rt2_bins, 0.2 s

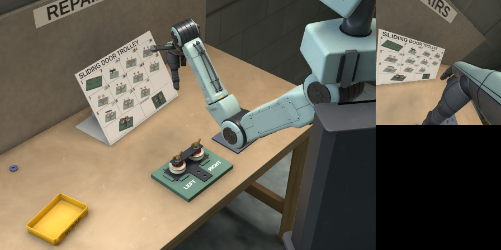R 639 319 315, 0 0 -100, 100 0 0, 83, tips 20 -13 147, 19 125 148, 8 52 90, -13 48 80. Base. Camera -1002 543 1390, 78 -13 -62, -16 -99 1

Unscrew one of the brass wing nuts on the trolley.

0 125 126 123 128 128 136 93 128 132 129 128 119 129 128 128 128 128 128 128 128 128 128
